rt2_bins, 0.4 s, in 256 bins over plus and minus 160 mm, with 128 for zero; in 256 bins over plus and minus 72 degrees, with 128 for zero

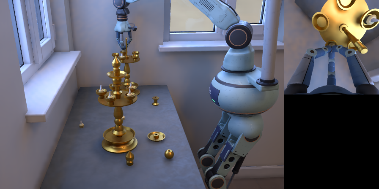R 545 -273 262, -1 -2 -100, 96 29 -2, 2, tips 0 -9 147, 8 4 147, -8 4 147. Base. Camera 525 1345 648, -5 -92 -39, -100 5 -1

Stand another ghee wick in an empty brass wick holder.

0 128 128 121 128 128 128 255 128 128 128 128 128 128 128 128 128 128 128 128
